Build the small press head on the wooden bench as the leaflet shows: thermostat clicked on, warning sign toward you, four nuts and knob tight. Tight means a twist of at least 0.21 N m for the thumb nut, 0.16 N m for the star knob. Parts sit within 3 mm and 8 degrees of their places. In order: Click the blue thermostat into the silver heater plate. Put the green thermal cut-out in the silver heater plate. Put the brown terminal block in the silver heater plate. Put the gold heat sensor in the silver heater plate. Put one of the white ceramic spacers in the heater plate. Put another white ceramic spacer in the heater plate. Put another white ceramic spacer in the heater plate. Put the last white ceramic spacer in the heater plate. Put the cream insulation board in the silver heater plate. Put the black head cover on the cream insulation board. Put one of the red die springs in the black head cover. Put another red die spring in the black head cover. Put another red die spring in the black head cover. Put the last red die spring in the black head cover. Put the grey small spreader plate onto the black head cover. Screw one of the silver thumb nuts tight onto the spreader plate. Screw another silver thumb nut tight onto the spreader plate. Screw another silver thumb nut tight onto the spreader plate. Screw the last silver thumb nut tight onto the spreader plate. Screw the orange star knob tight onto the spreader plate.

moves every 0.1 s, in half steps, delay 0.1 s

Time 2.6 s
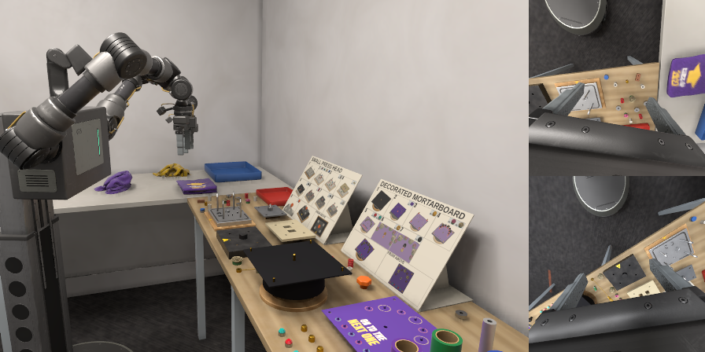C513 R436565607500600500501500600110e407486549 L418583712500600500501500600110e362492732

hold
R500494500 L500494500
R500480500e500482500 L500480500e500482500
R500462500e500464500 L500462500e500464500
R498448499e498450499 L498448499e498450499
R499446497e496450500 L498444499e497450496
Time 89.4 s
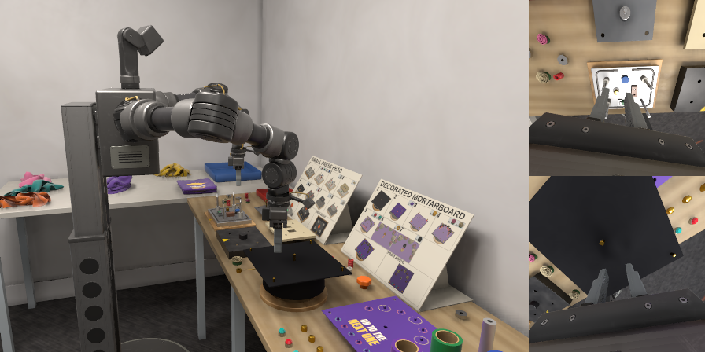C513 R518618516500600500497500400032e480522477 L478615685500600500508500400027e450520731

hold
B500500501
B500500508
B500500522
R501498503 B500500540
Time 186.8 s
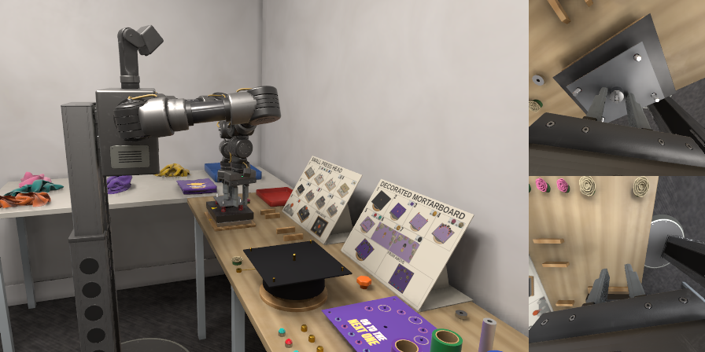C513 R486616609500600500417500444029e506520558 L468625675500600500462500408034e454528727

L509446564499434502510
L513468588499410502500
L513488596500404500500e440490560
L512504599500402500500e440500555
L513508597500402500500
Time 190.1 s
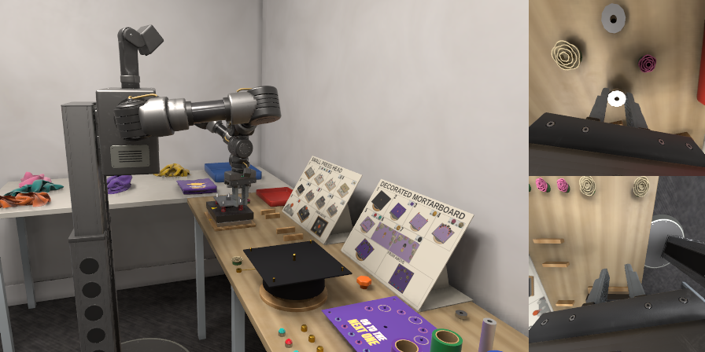C513 R486616609500600500417500444029e507520558 L475647726501600500599499487028e429543749

L496414449499436502500e506458501
L496430440499422502500e514472494
L494446430499412502500e525480485
L494452426500406500500e532470480
L493458423500404500500e539462475
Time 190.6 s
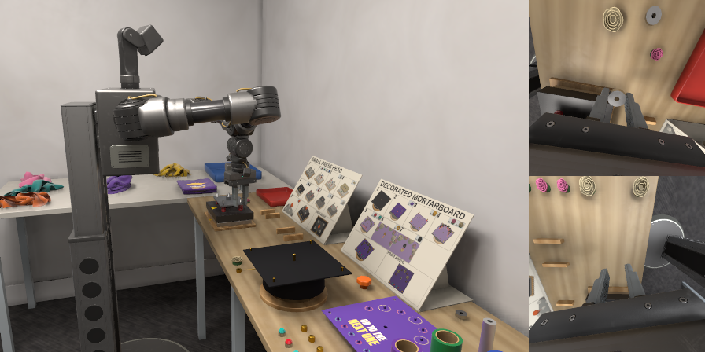C513 R485615609500600500417500444029e507520558 L474628712500600500589500546028e433534747

Re500502500 L493464423499404502500e543460467
L493476428499408502500e541478466
L494486435499418502500e538484467
L495492451500436500500e531482473
L498496468498456499500e521482479
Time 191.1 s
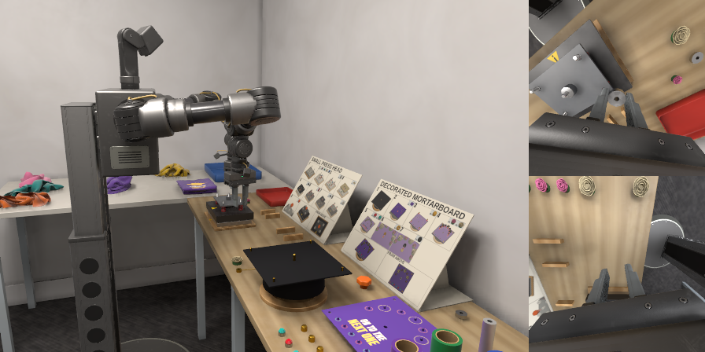C513 R485616609500600500417500444029e506520558 L473622695500600500533500594028e442528739

L498506481498474499500
L498518490500486500500
hold
L500506500500498500500
hold
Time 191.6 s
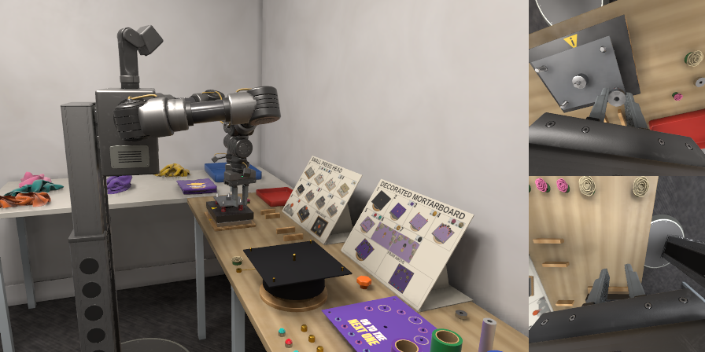C513 R485616609500600500417500444029e507520558 L472624691500600500516500599028e444528738

hold
hold
hold
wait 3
L501500498
L501504498
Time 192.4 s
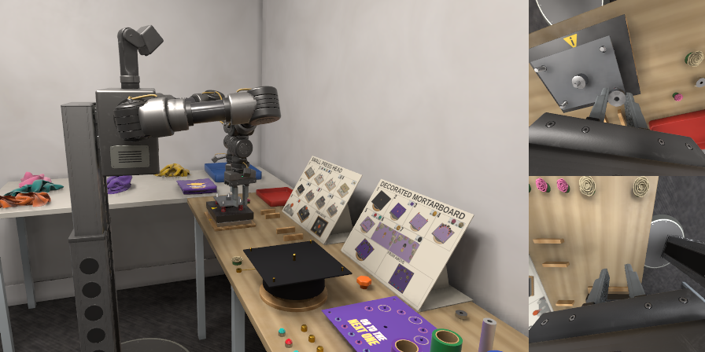C513 R485615609500600500417500444029e507520558 L472624691500600500516500599028e444528738

L501506498
L500508500
L500510500
L500510500
L501510498
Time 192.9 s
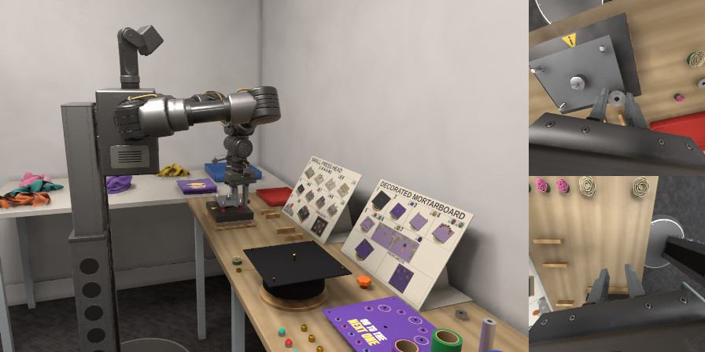C513 R485616609500600500417500444029e507520558 L472626691500600500516500599028e445530737

L501510498
L498510499
L500510500
L500508500
hold
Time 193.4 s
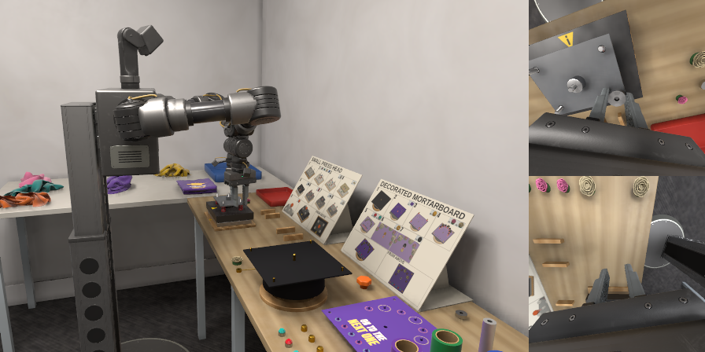C513 R485615609500600500417500444029e507520558 L472629691500600500516500599028e445532737

hold
L501502498500546500500
L501502498500592500500
L501502498500618500500e505486498
L501502498500620500500
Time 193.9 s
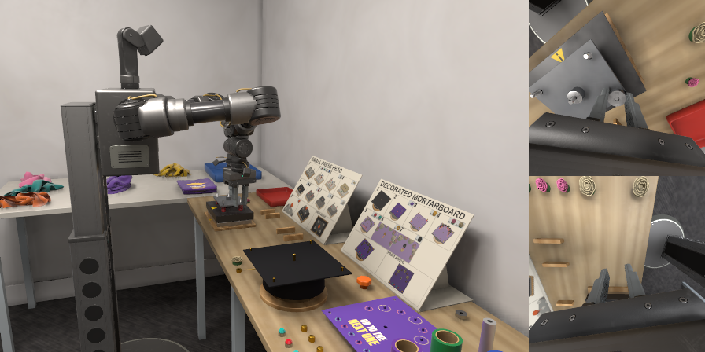C513 R485615609500600500417500444029e507520558 L472629691500600500561500580028e445531737

L501502498500620500500
L501502498500620500500e504486495
L500502500500620500500
L500502500500620500500
L500502500500622500500
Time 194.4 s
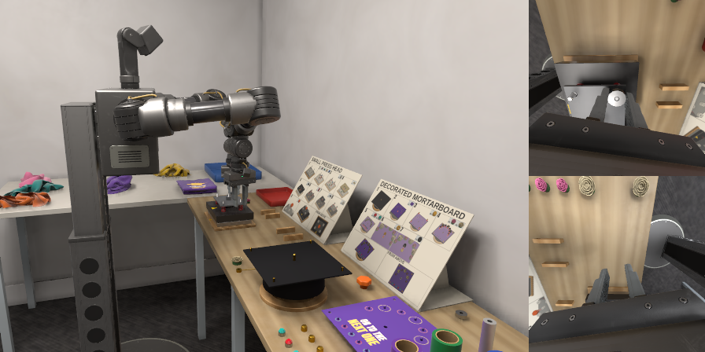C513 R485615609500600500417500444029e507520558 L472629691500600500600500490028e446527736

L501502498500620500500e506486492
L501502498500620500500
L501502498500620500500
L501502498500622500500
L500502500500620500500e499502502
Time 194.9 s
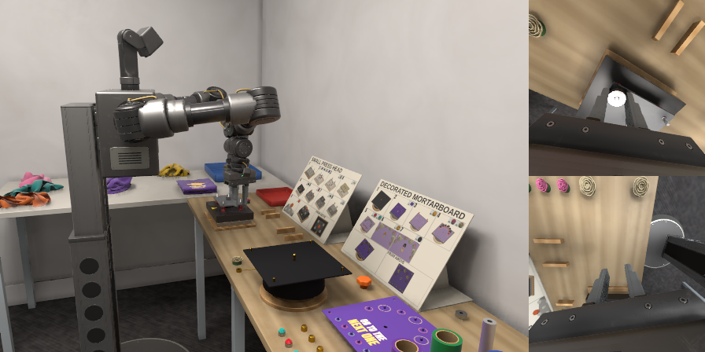C513 R485615609500600500417500444029e506520558 L472629691500600500543500410028e447525734

L500502500500620500500
L500502500500622500500
L500502500500620500500
L500502500500620500500e498508504
L500502500500620500500
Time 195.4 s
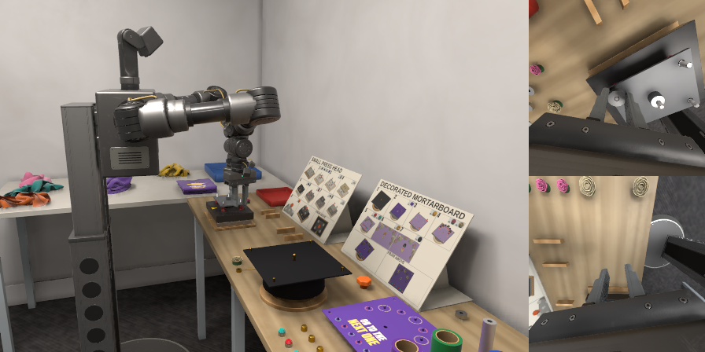C513 R485615609500600500417500444029e506520558 L472629691500600500445500416028e447525734

L500502500500620500500
L500502500500620500500
L500502500500620500500e500504500
L500502500500620500500
L500502500500612500515
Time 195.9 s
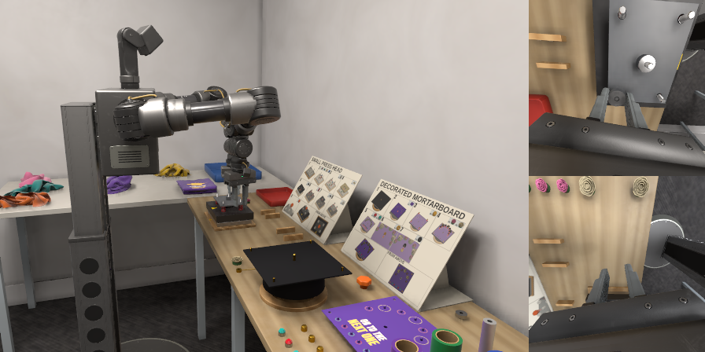C513 R485615609500600500417500444029e507520558 L472629691500600500400500504028e447525734

L500502500500574500509
hold
hold
hold
hold
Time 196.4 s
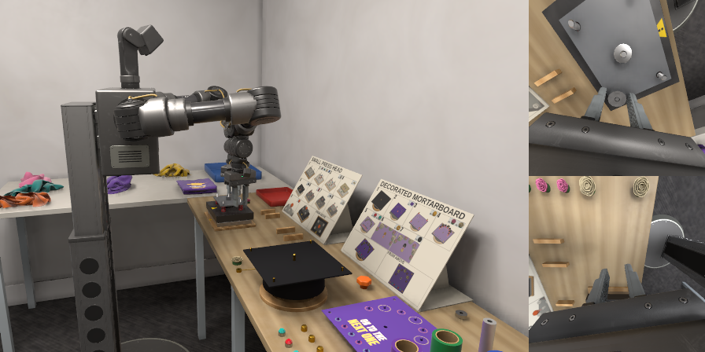C513 R485615609500600500417500444029e507520558 L472629691500600500406500535037e448524734

hold
hold
L501500498500456500500
L500500500500412500500
L500500500500384500500
L499500502500382500500
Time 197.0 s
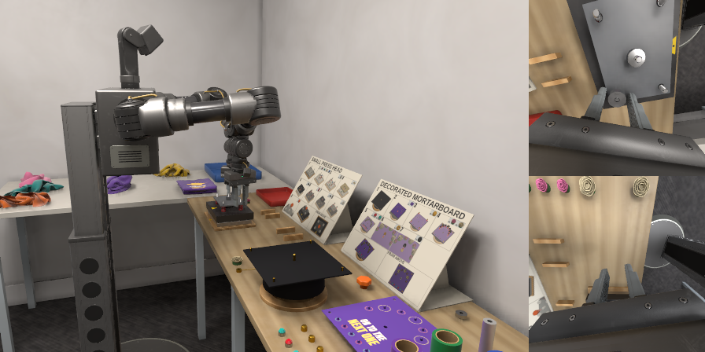C513 R485616609500600500417500444029e507520558 L472629691500600500401500488037e447526735

L500500500500382500500e495512506
L500500500500384500500
L501498498501382498500
L500498500500382500500
Re500498500 L498500499500380500500e498508504
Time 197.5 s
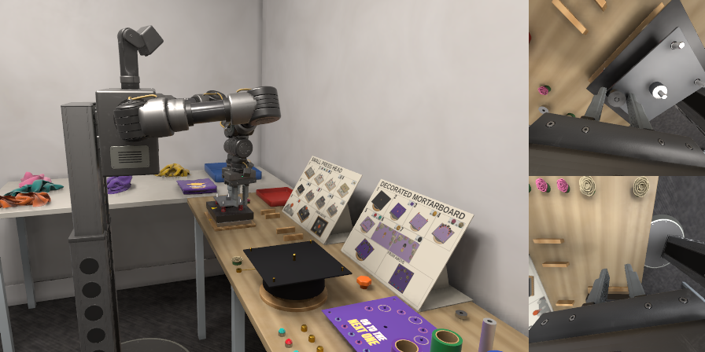C513 R485615609500600500417500444029e506520558 L473629691500600500457500410037e445530737

L497500501500382500500
L500500500502382501500
L500500500500384500500
L501500498500382500500
L500500500500382500500e500508500
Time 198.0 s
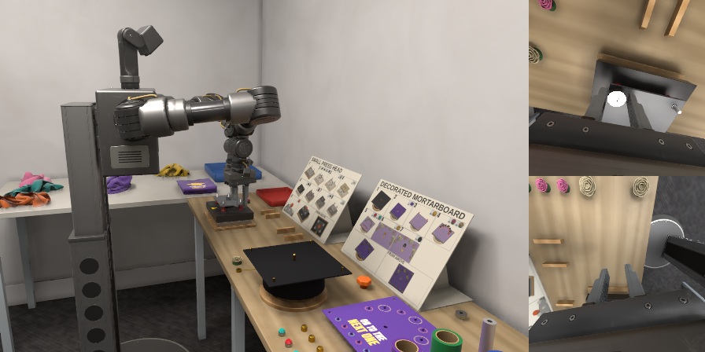C513 R485616609500600500417500444029e506520558 L472629691500600500553500415037e444533738

L500500500500382500500
L500498500500382500500
L498500499500382500500
L500500500500382500500e500506500
L500500500500382500500e504492497
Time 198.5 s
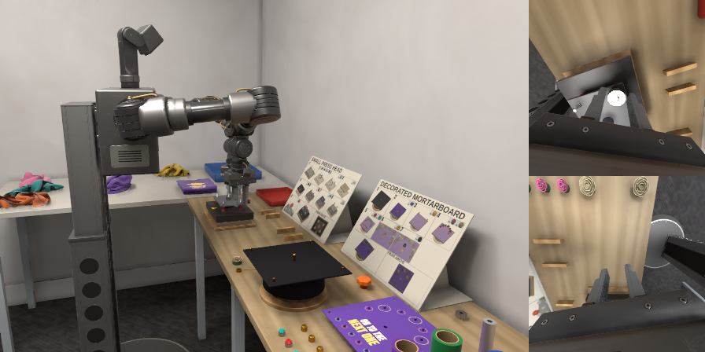C513 R485616609500600500417500444029e506520558 L472629691500600500600500499037e444535738

L500498500500382500500e504490497
L501498498500382500500
L498500499500382500500e500506500
L500500500500380500500
L499498502500388500462e500500500
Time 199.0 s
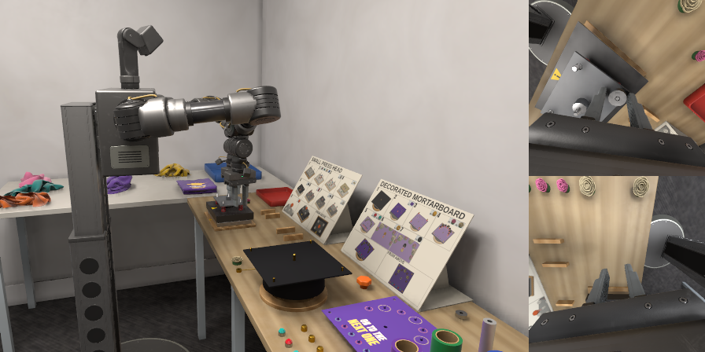C513 R485616609500600500417500444029e506520558 L472629691500600500554500584037e444535738

L500500500500426500500
hold
L500500500500494500500
hold
hold
Re500498500 L500500500500546500500e503490499
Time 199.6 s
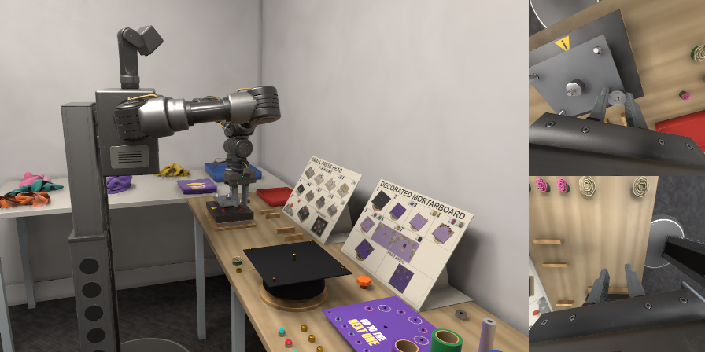C513 R485616609500600500417500444029e506520558 L472629691500600500524500597028e444535738

L500500500500590500500
L500500500500616500500
L500500500500618500500e504486495
L500500500500618500500
L500500500500618500500
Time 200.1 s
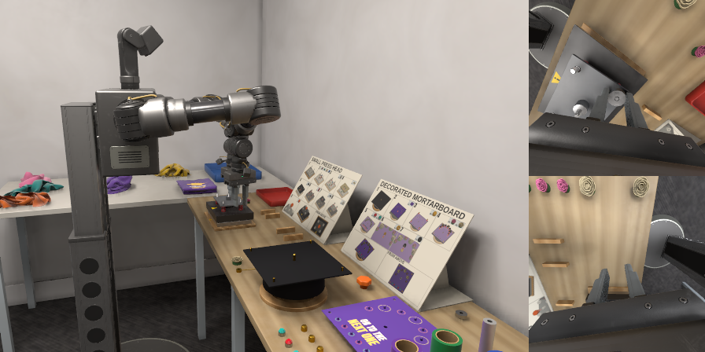C513 R485615609500600500417500444029e506520558 L472629691500600500586500551028e445532737

L500500500500618500500
L500500500500618500500e505486494
L500500500500618500500
L500500500500620500500
L500500500500618500500
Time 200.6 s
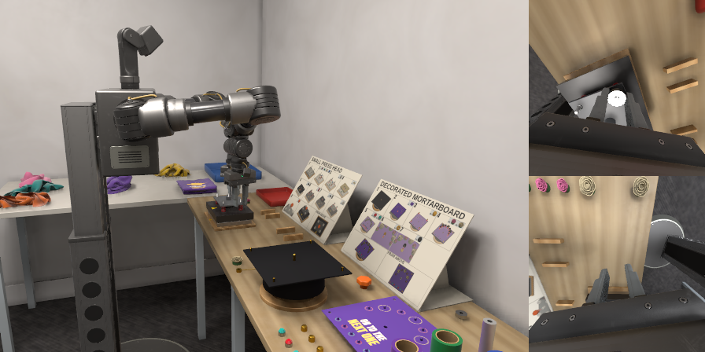C513 R485616609500600500417500444029e506520558 L472629691500600500589500455028e445529737

L500500500500618500500e506484492
L500500500500618500500
L500500500500620500500
L500500500500620500500
L500500500500618500500e510482489
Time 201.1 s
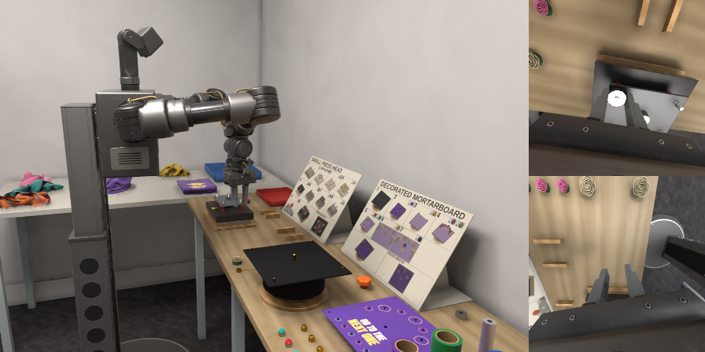C513 R485615609500600500417500444029e506520558 L472629691500600500509500400028e446526735

L500500500500620500500
L501500498500618500500e504494495
L500500500500616500500e496510505
L500500500500618500500
L500500500500620500500
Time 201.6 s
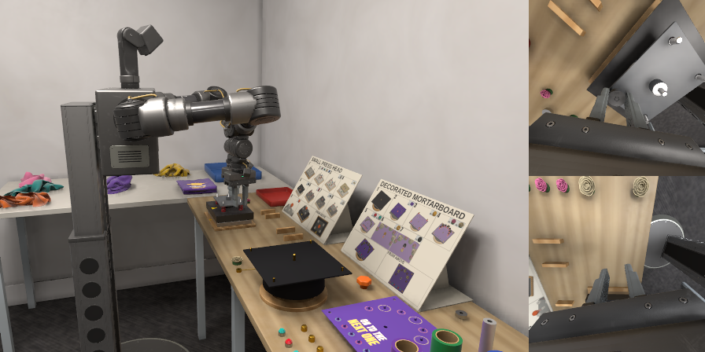C513 R485616609500600500417500444029e506520558 L472629691499600500421500439028e447525734

L501500498500618500500
L501500498500618500500e497506505
L501500498498618499500
L501500498498616499500
L500500500500610500514
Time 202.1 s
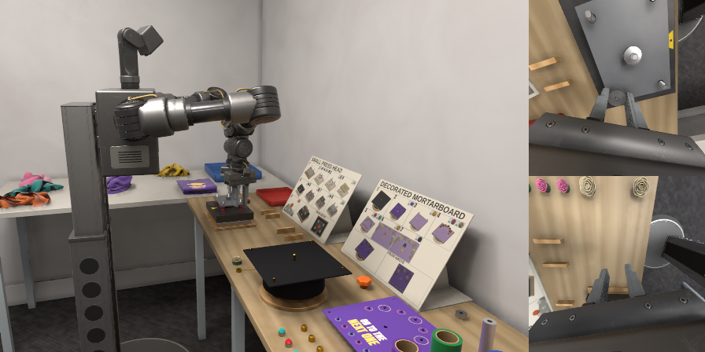C513 R485615609500600500417500444029e506520558 L472629691500600500406500535028e447525735

L500500500500574500509
L500500500500534500500
hold
hold
hold
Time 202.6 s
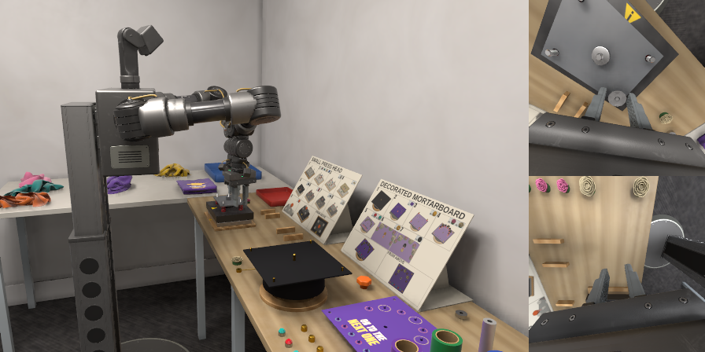C513 R485616609500600500417500444029e506520558 L472629691500600500430500571037e447524734

hold
L501500498500454500500e500502500
L501500498500408500500
L500500500500380500500
L497500501500378500500e495512506
